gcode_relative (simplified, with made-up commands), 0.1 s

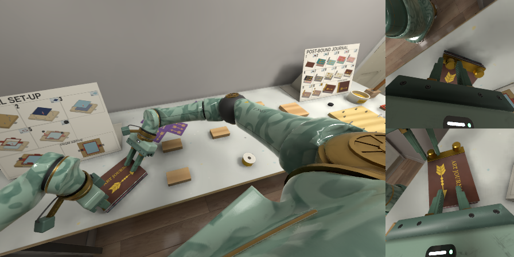R 478 7 42, -24 73 -64, 95 31 0, 30. L 401 124 49, 1 1 -100, 90 44 1, 31. Base. Head -34 47. Camera 126 -45 538, 56 -38 -73, -57 -83 0

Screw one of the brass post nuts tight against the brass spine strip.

G4 P0
